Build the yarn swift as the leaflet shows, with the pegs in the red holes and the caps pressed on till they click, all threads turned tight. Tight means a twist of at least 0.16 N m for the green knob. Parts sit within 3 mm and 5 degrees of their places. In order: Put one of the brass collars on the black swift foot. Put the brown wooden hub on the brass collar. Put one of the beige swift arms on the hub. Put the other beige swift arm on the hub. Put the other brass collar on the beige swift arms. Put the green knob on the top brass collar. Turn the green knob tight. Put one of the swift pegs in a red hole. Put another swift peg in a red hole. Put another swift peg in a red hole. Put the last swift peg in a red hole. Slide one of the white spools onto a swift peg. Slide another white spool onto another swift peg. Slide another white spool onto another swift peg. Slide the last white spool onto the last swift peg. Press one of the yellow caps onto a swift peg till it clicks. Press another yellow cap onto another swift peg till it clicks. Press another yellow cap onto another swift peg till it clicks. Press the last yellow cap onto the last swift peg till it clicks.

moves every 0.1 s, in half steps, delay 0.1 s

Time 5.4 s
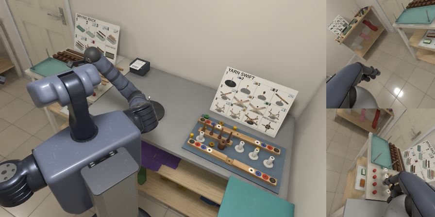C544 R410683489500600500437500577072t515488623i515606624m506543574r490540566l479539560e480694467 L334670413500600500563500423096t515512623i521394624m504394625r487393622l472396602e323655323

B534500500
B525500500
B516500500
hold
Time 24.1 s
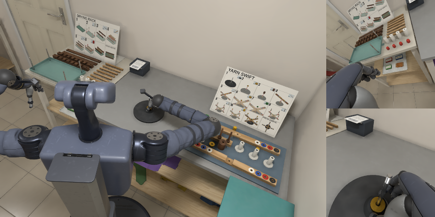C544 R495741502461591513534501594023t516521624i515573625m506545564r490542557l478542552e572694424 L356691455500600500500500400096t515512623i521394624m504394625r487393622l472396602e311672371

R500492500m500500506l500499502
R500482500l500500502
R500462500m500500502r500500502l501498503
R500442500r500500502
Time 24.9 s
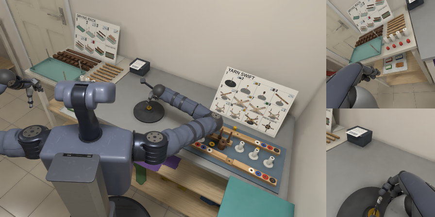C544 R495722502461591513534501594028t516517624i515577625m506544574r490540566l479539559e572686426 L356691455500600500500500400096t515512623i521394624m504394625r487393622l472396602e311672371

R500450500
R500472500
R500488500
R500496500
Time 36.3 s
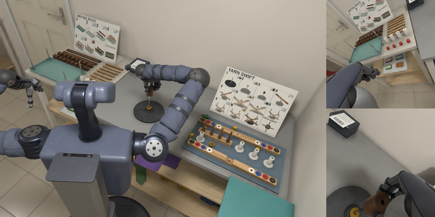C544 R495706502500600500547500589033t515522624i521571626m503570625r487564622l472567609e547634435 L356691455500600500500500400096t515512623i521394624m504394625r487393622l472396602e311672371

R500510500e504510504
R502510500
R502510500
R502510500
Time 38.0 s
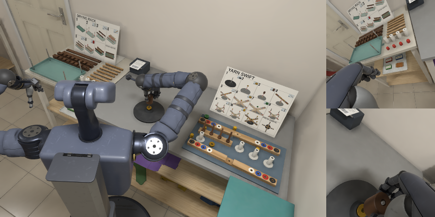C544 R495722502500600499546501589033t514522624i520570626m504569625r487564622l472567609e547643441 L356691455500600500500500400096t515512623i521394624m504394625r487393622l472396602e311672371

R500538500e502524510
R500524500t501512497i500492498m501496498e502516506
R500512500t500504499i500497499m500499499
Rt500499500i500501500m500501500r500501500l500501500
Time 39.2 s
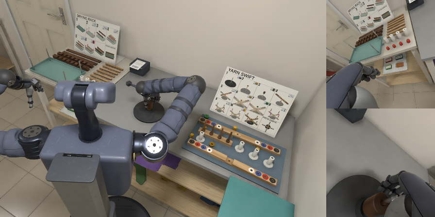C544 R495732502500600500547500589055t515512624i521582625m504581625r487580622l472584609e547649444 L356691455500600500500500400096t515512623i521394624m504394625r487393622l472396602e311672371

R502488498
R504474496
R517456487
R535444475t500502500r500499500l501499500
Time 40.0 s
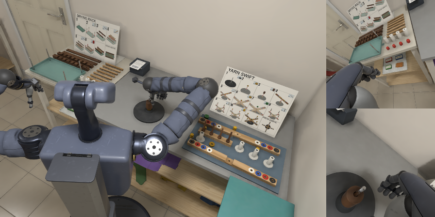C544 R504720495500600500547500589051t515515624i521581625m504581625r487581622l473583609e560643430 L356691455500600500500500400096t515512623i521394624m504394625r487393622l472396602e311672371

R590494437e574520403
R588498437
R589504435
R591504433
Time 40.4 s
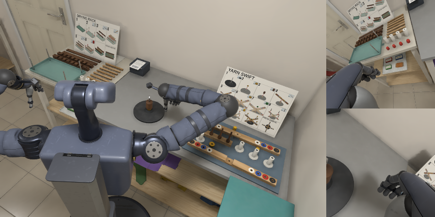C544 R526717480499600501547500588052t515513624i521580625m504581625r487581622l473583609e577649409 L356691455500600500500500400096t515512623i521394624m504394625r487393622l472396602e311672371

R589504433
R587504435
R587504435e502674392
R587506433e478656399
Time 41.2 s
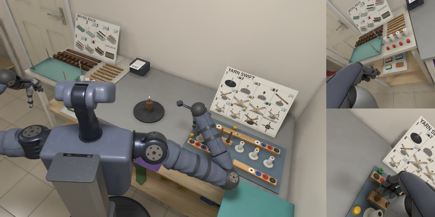C544 R564719451499600501547500588052t515513624i521580625m504581625r487581622l473583609e581706362 L356691455500600500500500400096t515512623i521394624m504394625r487393622l472396602e311672370

R589504429
R587504429500502498500
R585504429
R585504427498502498500e470516459
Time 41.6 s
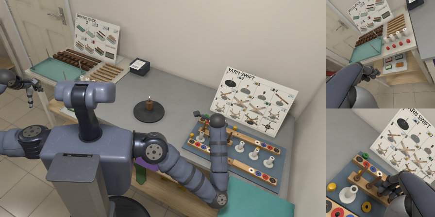C544 R583720436500600501548500588052t515513624i521580625m504581625r487581622l473583609e570719349 L356691455500600500500500400096t515512623i521394624m504394625r487393622l472396602e311672371

R585508429e475508463
R583518431
R579532435
R572548439
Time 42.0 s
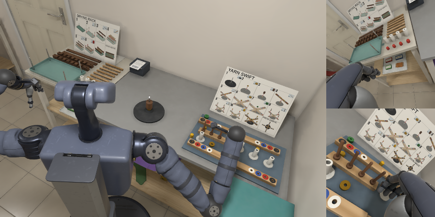C544 R601722420500600500549500587052t515513624i521580625m504581625r487581622l473583609e564722342 L356691455500600500500500400096t515512623i521394624m504394625r487393622l472396602e311672371

R554560454500502500500
R533566471
R514554489
R504534498
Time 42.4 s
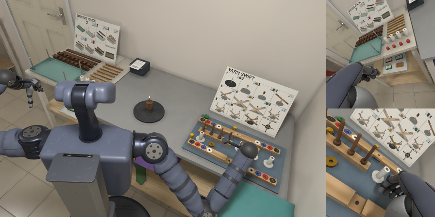C544 R613732410499600500549500587052t515513624i521580625m504581625r487581622l473583609e558726338 L356691455500600500500500400096t515512623i521394624m504394625r487393622l472396602e311672371

R500516500
hold
hold
hold
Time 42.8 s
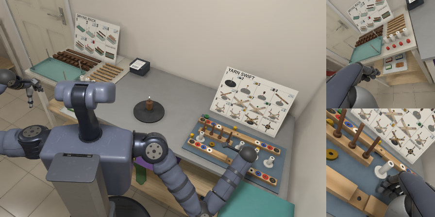C544 R614739410500600500549500587052t515513624i521580625m504581625r487581622l473583609e556728337 L356691455500600500500500400096t515512623i521394624m504394625r487393622l472396602e311672371

R500510500
R500522502t500504500i500496500m500496500r500496500l500496500
R500528502t500505500i500495500m500495500r500495500
R500524500i500495500m500495500r500495500l500496500
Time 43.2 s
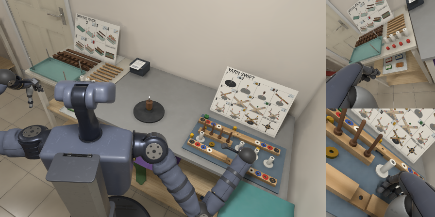C544 R614742410500600500549500587049t515515624i521578625m504579625r487579622l473581609e555729337 L356691455500600500500500400096t515512623i521394624m504394625r487393622l472396602e311672371

R500514500t500504500i500495500m500495500r500495500l500496500
R500506500t500504500i500495500m500495500r500495500l500496500
Ri500495500m500495500r500494500l500496500
Rt500504500i500495500m500495500r500494500l500495500
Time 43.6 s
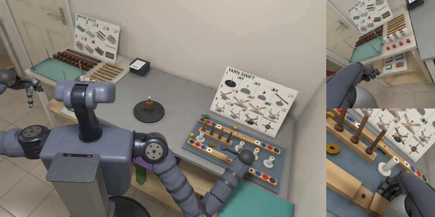C544 R614745410500600500549500587038t515519624i521572625m504573625r487573622l473576609e554730337 L356691455500600500500500400096t515512623i521394624m504394625r487393622l472396602e311672371

Rt500504500i500495500m500496500r500494500l500495500
Rt500499500i500499500m500501500r500499500l500495500
Rt501513497i500494498m500498499r500497499l500495500
Rt502527493i500487496m500494498r500496499
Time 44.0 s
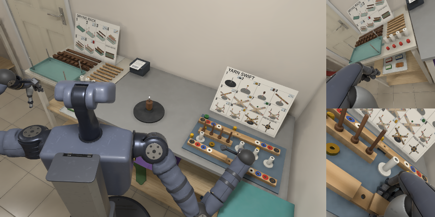C544 R614745410500600500549500587034t515520624i521569626m504570625r487569622l473570609e554730337 L356691455500600500500500400096t515512623i521394624m504394625r487393622l472396602e311672371

Rt503535488i500482494m500491497r500494498
R500500500
R500492500t503535487i499481494m501490497r501494498l500497500
R500478500
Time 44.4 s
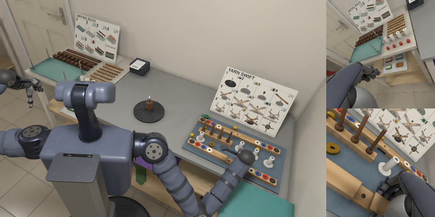C544 R614745410500600500549500587030t516523624i522568625m504569625r487569622l473567609e554730337 L356691455500600500500500400096t515512623i521394624m504394625r487393622l472396602e311672371

R498460502i499480494
R496442502r500495499
R488424510
R475410523
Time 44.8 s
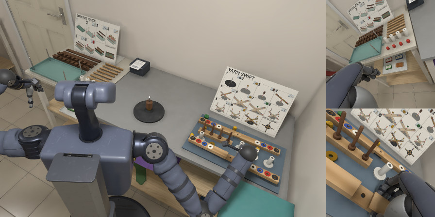C544 R614735410500600500549500587030t517524624i521569626m504569625r487568621l473564609e557727337 L356691455500600500500500400096t515512623i521394624m504394625r487393622l472396602e311672371

R456412540
R442426554500504500500
R432444561500508500500
R425458567500510502500
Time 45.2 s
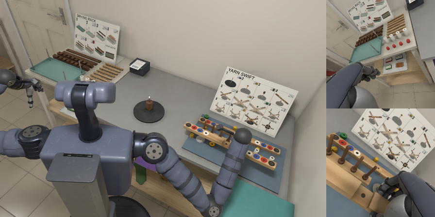C544 R605720418501600500550500586030t517524624i521569626m504569625r487568622l473564609e565721342 L356691455500600500500500400096t515512623i521394624m504394625r487393622l472396602e311672371

R421468571500510502500t501534488r501495499e541466536
R419474573502508502500e541460540
R419480571502508502500
R419482571502508502500
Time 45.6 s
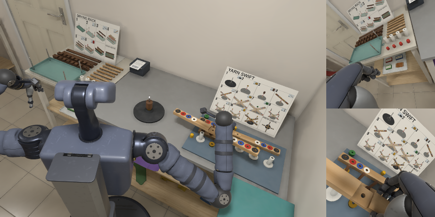C544 R586712435500600500557500582030t517524624i521568626m504568625r488568622l473564609e574714350 L356691455500600500500500400096t515512623i521394624m504394625r487393622l472396602e311672371

R417484571502508502500
R415484569502508502500
R413482567502508502500
R413482567502508502500t500534487
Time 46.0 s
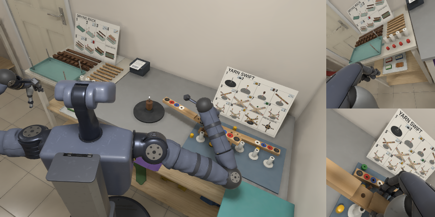C544 R568709450500600500562500579030t517524624i521568626m504568625r488568622l473564609e583701364 L356691455500600500500500400096t515512623i521394624m504394625r487393622l472396602e311672370

R413482567502508502500
R411482565502508504500
R412482563502508504500e486368600
R410482563502508502500e468380607
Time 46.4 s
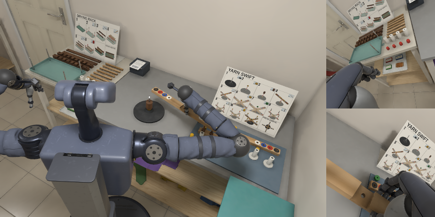C544 R549705464499600501566500575030t516524624i521568626m504569625r488568622l473564609e588674384 L356691455500600500500500400096t515512623i521394624m504394625r487393622l472396602e311672370

R408482563502508502500
R408482561502508502500
R408484559502508502500
R408486559502508502500e424440595
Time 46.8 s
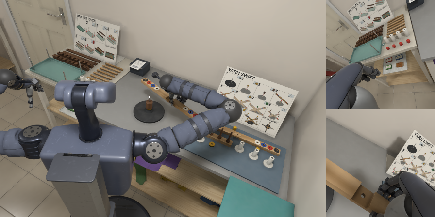C544 R529702478499600501571500570030t516524624i521568626m504569625r488568622l473564609e578649407 L356691455500600500500500400096t515512623i521394624m504394625r487393622l472396602e311672371

R408490559502510502500e418456591
R408500557502510502500e413468587
R416516551502508502500
R432534541
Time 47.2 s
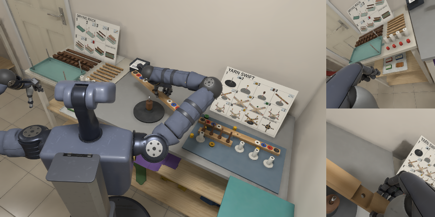C544 R509702490498600502576500565030t516524624i521568626m504569625r488568622l473564609e560638428 L356691455500600500500500400096t515512623i521394624m504394625r487393622l472396602e311672371

R457540526
R484534511
R498522504
R500510500
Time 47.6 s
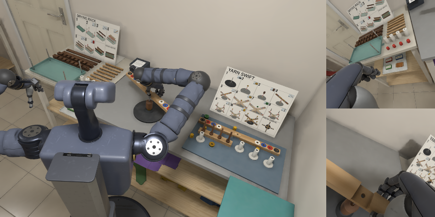C544 R501710495498600502577500564030t516524624i521568626m504569625r488568622l473564609e549639437 L356691455500600500500500400096t515512623i521394624m504394625r487393622l472396602e311672371

hold
hold
hold
Rt499534488
hold
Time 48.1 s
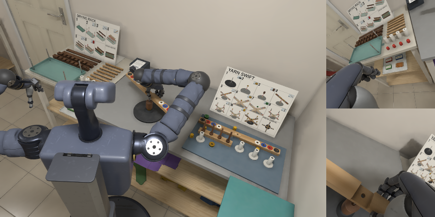C544 R501711495498600502576500564030t516524624i521568626m504569625r488568622l473564609e549640438 L356691455500600500500500400096t515512623i521394624m504394625r487393622l472396602e311672371

R502496498
hold
hold
hold
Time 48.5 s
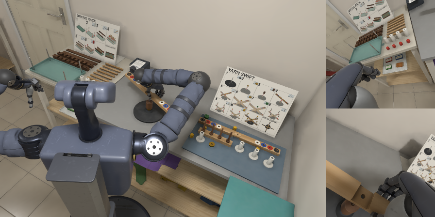C544 R501710495498600502576500564030t515523624i521568626m504569625r488568622l473564609e549639438 L356691455500600500500500400096t515512623i521394624m504394625r487393622l472396602e311672371

R500500498502502500500
R498504498504500500500
R498508498
R500508500502500500500
R502508500
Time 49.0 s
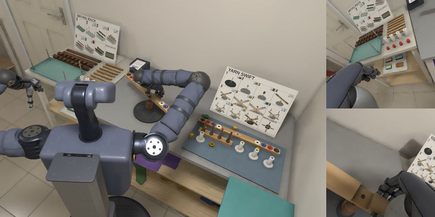C544 R501712495498600504576499564030t515523624i521568626m504568625r488568622l473564609e549640438 L356691455500600500500500400096t515512623i521394624m504394625r487393622l472396602e311672371

R502508500t501534487
R502508500
R500508500
R500508498
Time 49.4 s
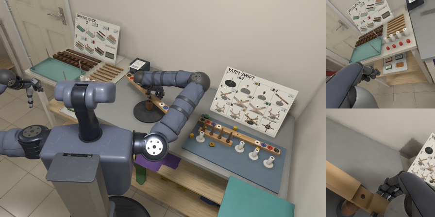C544 R501714495498600504577499564030t515523624i521568626m504568625r488568622l473564609e549641438 L356691455500600500500500400096t515512623i521394624m504394625r487393622l472396602e311672371

R500508498
R500508500
R500508500
R500508500e504512504
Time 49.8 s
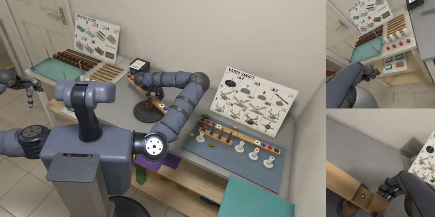C544 R501716495498600504577499564030t515523624i521568626m504568625r488568622l473564609e549641439 L356691455500600500500500400096t515512623i521394624m504394625r487393622l472396602e311672371

R500508498
R500506498
Rt502534487
hold
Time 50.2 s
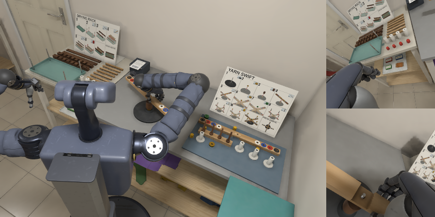C544 R501718495498600504577499564030t515523624i521568626m504568625r488568622l473564609e549643440 L356691455500600500500500400096t515512623i521394624m504394625r487393622l472396602e311672371

R500498500
hold
R500502500
R500508500
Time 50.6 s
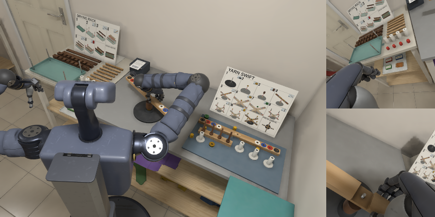C544 R501718495498600504577499564030t515523624i521568626m504569625r488568622l473564609e549643440 L356691455500600500500500400096t515512623i521394624m504394625r487393622l472396602e311672371

R500518500
R500524500
R500522498
R500516498
